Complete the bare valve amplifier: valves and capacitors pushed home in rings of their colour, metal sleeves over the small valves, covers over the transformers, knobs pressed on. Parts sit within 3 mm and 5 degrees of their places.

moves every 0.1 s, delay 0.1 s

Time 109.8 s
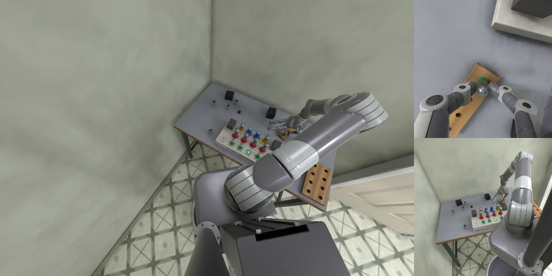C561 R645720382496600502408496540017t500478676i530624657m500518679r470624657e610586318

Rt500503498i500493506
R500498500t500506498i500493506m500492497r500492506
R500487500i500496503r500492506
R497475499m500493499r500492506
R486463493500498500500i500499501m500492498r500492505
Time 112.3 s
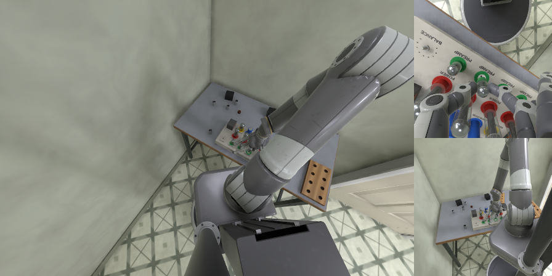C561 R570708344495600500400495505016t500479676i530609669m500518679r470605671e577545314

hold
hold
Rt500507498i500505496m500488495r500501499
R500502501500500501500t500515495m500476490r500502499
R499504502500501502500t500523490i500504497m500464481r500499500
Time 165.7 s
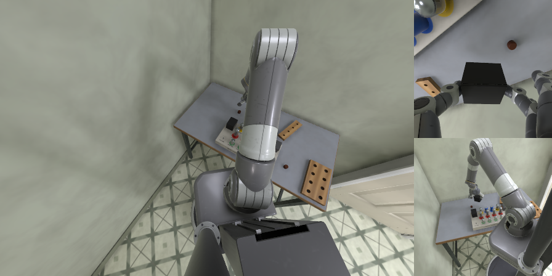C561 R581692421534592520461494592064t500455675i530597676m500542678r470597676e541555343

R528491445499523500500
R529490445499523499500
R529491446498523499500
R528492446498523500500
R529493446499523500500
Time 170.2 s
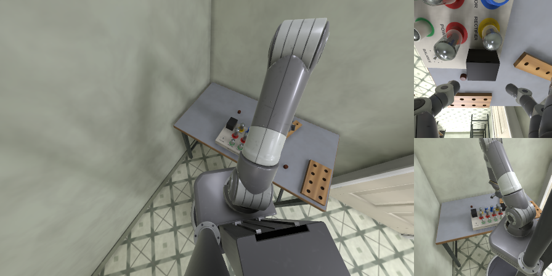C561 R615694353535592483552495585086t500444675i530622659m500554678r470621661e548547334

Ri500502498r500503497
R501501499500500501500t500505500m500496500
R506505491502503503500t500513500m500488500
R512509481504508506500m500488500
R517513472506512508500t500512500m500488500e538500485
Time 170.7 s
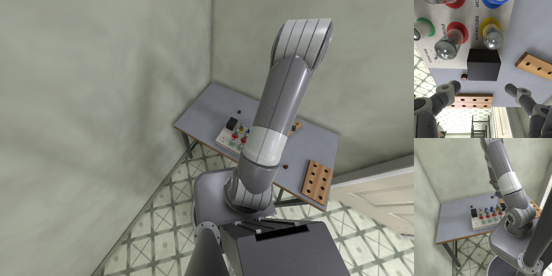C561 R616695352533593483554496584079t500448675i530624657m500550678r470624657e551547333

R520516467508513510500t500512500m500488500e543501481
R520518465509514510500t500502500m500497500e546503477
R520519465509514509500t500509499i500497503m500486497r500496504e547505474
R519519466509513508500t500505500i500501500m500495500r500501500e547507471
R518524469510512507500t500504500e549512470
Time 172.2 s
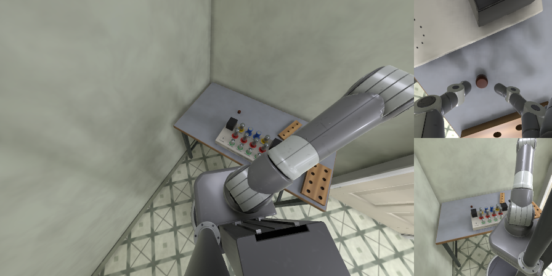C561 R632723322504600502585496553042t500466676i530625657m500532678r470624658e598561311

R500509499t500505500
R499510500t500505500m500496500
R499509500t500505500m500496501
R500506500t500505500
Rt500505500m500496500
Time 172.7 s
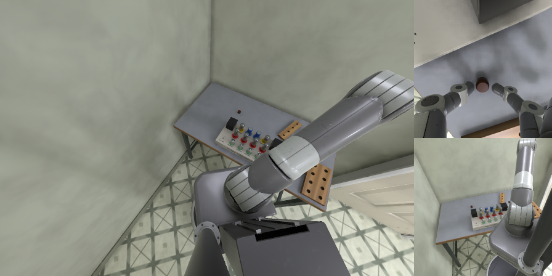C561 R632727322504600502585496553030t500472676i530625657m500526678r470623659e601564311

Rt500505500m500494500
R500500500t500505500m500494500
Rt500501499m500497499
Rt500503498i500496503m500494497r500499501
Ri500493506r500496504
R500494500t500505499i500493506m500493498r500494505
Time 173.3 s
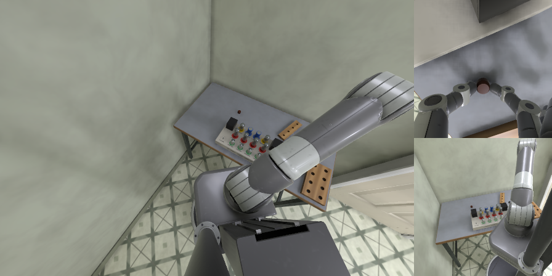C561 R632728322504600502585496553023t500476676i530623659m500522678r470622659e601565311

R499484500500501500500i500492506r500494505
R493474500500503500500i500492506r500495504
R483468502500506500500
R475469504500510500500i500493505
R468476505500513501500
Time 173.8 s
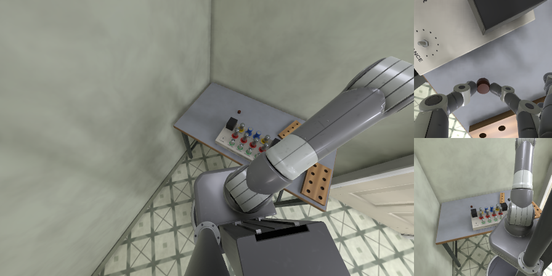C561 R627716322505600502588495547022t500477676i530612667m500522678r470615665e593556311

R463483506500515501500r500498501
R462487506500516500500
R461490506499515500500r500498502
R462492505499515501500r500496503
R469497505500513501500
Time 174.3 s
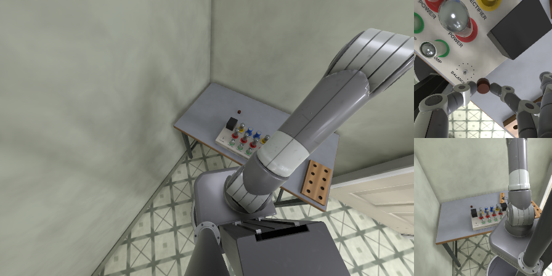C561 R607707326505600501598495520022t500477676i530608670m500522678r470613667e576545315

R479504503500508500500r500499501
R488506501500504500500
R496503501500501501500
Rr500502498
hold
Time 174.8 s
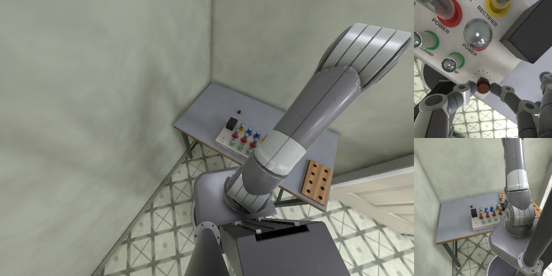C561 R599709327505600501600495508022t500477676i530608670m500522678r470611668e571544318

hold
Rt500512496i500501499m500482494r500505496
R499501500t500522491i500500499m500467485
R498502500t500532484i500498501m500454474r500505497
R499504500i500494504r500502498
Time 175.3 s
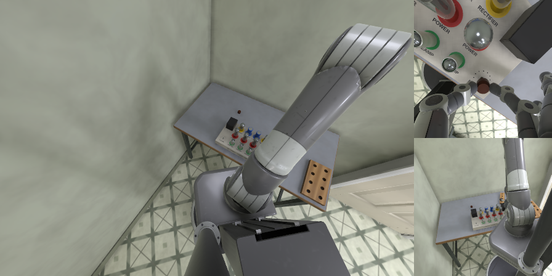C561 R599709327504600501600496509020t500478676i530607670m500521678r470609670e572544318

R500505500i500492505m500454473r500500499
R500505500r500498501
R500505500r500492505
R500506500
R500506500i500497501r500493504
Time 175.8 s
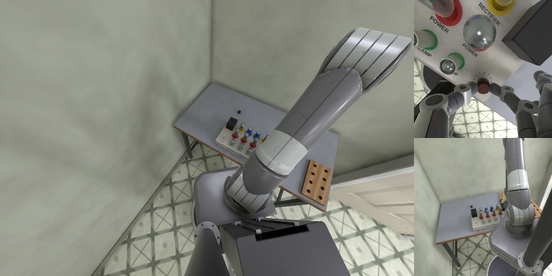C561 R598711327504600500600496508019t500479675i530600674m500521678r470608670e574546318

R500505500
R500505500
R500505500i500497501r500497501
R500505500
R500506500r500497501
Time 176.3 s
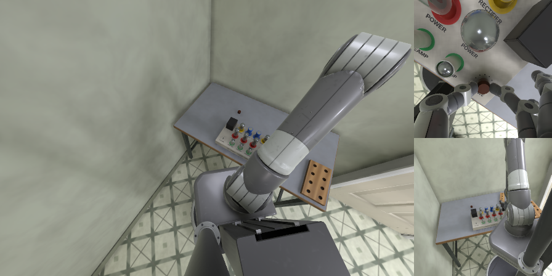C561 R598714327504600501600496509019t500479675i530596676m500521678r470599674e578548319

R500507500m500454474r500496502
R501507500
hold
hold
R501504500t500517493m500472488
R501503500t500502500m500497500r500501500
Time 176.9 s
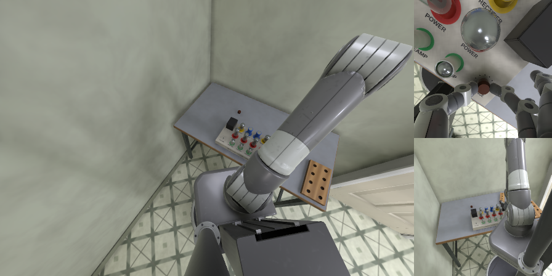C561 R599715327504600501600495509019t500479675i530595676m500521678r470595677e579549319

R500502500t500499500m500501500
R500498500t500498500m500502500
R501487500t500497500m500503500
R501473501t500493500i500507497m500506500r500506496
R498456505500499501500t500489500i500518490m500508500r500514492e454471489
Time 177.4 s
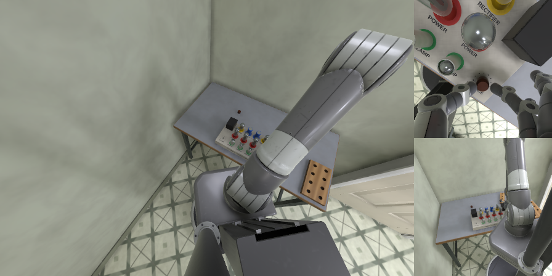C561 R598712327504600501600496508024t500476675i530595676m500524678r470596676e575547318

R496445511499497501500t500491500i500520489r500517490e448467479
R492448526499494500500i500518488m500504500r500518488e452473480
R489460541499490500500i500514490r500514489e463485490
R485477554499487500500i500509492r500511491
R484491561499485500500i500506495r500508494
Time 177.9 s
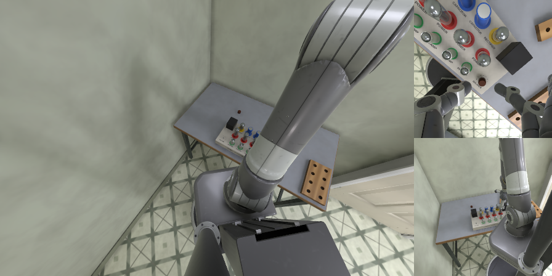C561 R595685341504600502598496520042t500466675i530620661m500532678r470618662e552532310

R483502563499484500500i500503497
R482509563500484500500
R482513562500485500500i500501499
R483514561501485500500
R483514561501484500500
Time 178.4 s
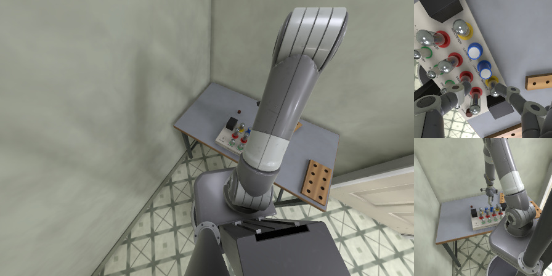C561 R586688376504600501588496548042t500466675i530624657m500532678r470625657e546540325

R483514561501485500500
R483515561501485500500
R483515561502485501500
R484516561502485500500
R485518560501485500500
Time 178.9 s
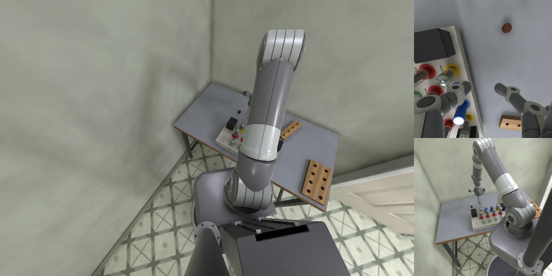C561 R577697410503600502570497572042t500466675i530625657m500532678r470625657e545556343

R484523558501485500500
R485528555502486500500
R488536546502489500500
R491541535502492500500
R496538519502495500500
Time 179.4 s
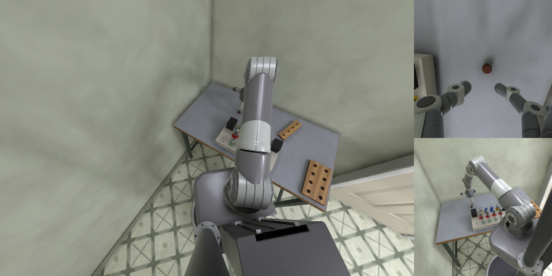C561 R569710437502600502551497586043t500466675i530625657m500532678r470625657e545582359

R500528506
R501514500
hold
hold
R500504500t500503500m500496500
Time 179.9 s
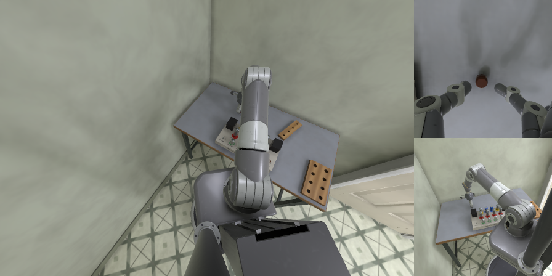C561 R568723442502600504547496588043t500466675i530625657m500532678r470625657e546594364

R500509499t500504500m500495500
R500511499m500495500
R500510500t500504501m500495500
R500507501t500504501m500495500
R500505500t500504500m500495500
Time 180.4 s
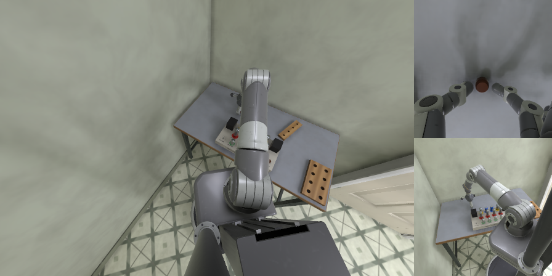C561 R568727442502600504547496588032t500470676i530625657m500526678r470625657e546597364

Rt500505500m500495500
Rt500506500m500495500
Rm500495500
Rt500502499i500499501m500496498
Rt500503498i500494505m500493497r500496503
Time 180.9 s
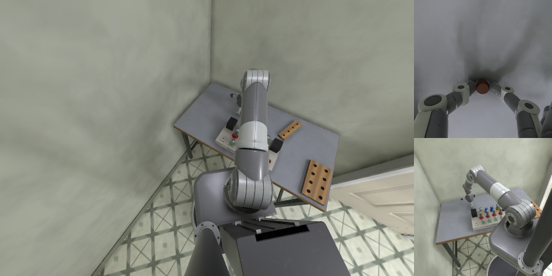C561 R568728442502600504547495588024t500475677i530625657m500522679r470625657e546597364

R500498500i500493506r500493506
R500487500t500505498i500492506m500492498r500493506
R499473499i500492506r500492506
R496456493500498500500i500492506r500493505
R492447485500495500500i500493505m500493498r500494504
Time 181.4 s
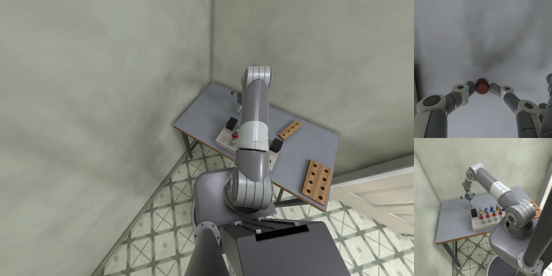C561 R568720441502600504547495588023t500475676i530615665m500521678r470615665e546593363

R484450473499490500500i500492505r500494504
R478459460499486500500t500505499r500494504
R474470452499484500500
R471479447499482500500r500496502
R469486445498481500500
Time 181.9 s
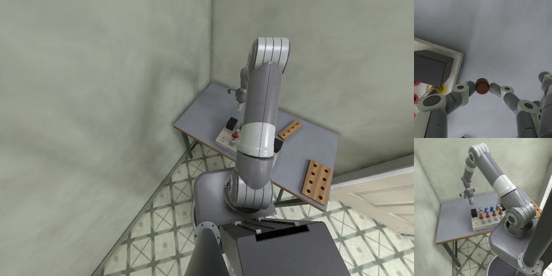C561 R556697422501600506525494597023t500475676i530606670m500521678r470608670e542563349

R469490444498481500500
R469494444499481500500
R469497444499481500500
R469502444498481500500
R470508446498482500500
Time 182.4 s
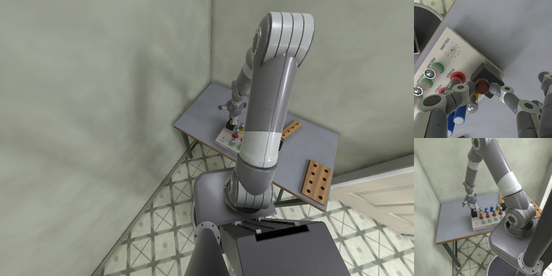C561 R539693391500600506488494599023t500475676i530606670m500521678r470605671e537544332

R474520454499484500500
R480530464499488500500
R489532480498494501500
R496526494499498501500
R500514500
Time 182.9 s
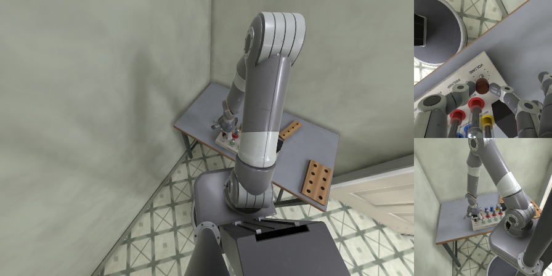C561 R528706372499600504466496594023t500475676i530606670m500521678r470605671e533544332

R501504500
hold
hold
R500500500t500508498i500501500m500489497r500501499
R499502500t500518494i500502499m500475490r500502499
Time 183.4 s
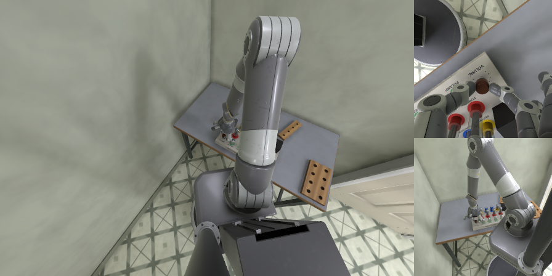C561 R528708372498600504466496594023t500475676i530606670m500521678r470605671e533547336

R499504500t500528488i500499501m500460479r500500501
R500505500t500532485i500495503m500454473r500495503
R501505500i500493504m500453472r500492504
R501505500i500493504r500495503
R500505500i500494503r500494503
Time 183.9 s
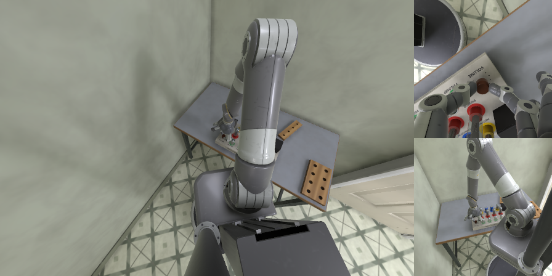C561 R528711372498600504466496594019t500477675i530602673m500520678r470601673e533548337

R500505500i500495502r500495502
R500505500
R500506500i500497501r500497501
R500506500
R500505500501500499500
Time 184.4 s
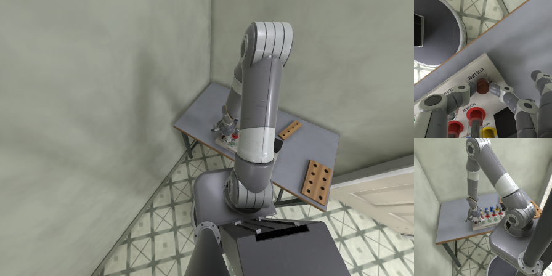C561 R528714372498600504466496594019t500477675i530596676m500520678r470595676e533550340

R500505500
R500508500500500500500
hold
hold
hold
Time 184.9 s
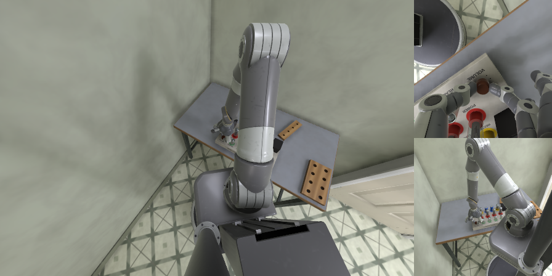C561 R528715373499600505466495594019t500477675i530595676m500520678r470595676e532551341

R500505501t500518493m500472488
R500503501t500502500m500497500
R500502501t500499500m500501500
R500499500t500498500m500502500
R500490500t500497500m500503500
R500478501t500493500i500507497m500507500r500507497
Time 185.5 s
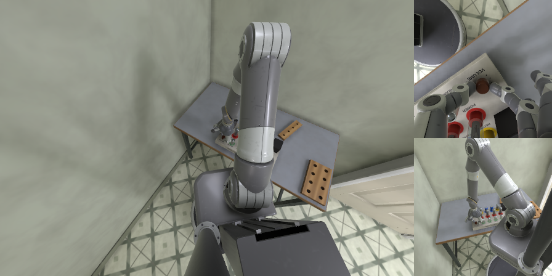C561 R528714372499600504466495594025t500474676i530595676m500523678r470595676e532551340

R500465500t500486500i500518490m500514500r500516491
R500456499t500489500i500520488m500512500r500517491
R500453500t500493500i500518488r500516490
R500453500i500513490r500514490
R500454500i500509493r500512491
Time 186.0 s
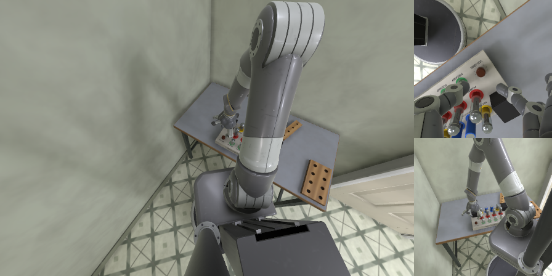C561 R528692373499600505466495594050t500463676i530616664m500536678r470613666e533538324

R500457500i500506495r500509493
R500470500r500505496
R500485500
R500495501i500501499
hold
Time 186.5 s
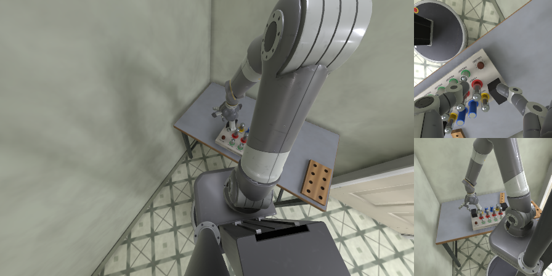C561 R528676372499600505466495594050t500462676i530624658m500536678r470625657e533529308

hold
hold
R500500500
hold
hold
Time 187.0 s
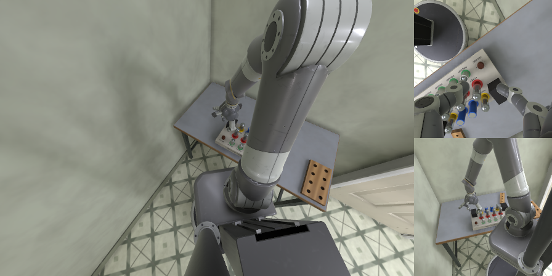C561 R528676372499600505466495594050t500462676i530624657m500536678r470625657e533529308

hold
hold
hold
hold
hold
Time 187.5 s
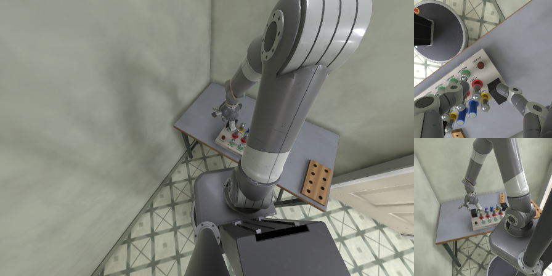C561 R528676372499600505466495594050t500462676i530624657m500536678r470625657e533529308

done
